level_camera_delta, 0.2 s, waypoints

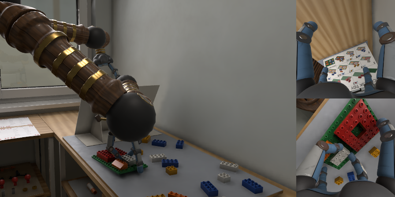R -83 418 1059, -2 99 13, 83 -5 56, 25, tips 0 -23 178, 116 0 177, 2 21 177, -116 0 177. L -251 216 1735, 20 97 -14, 59 0 81, 195, tips 0 110 179, 110 0 179, 0 -110 179, -110 0 179. Base. Camera 469, 0 18 98, 100 -2 0

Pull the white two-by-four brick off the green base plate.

R501495500496500504485t500525484i500500499m499465475r499500500 L500500500 B500500500
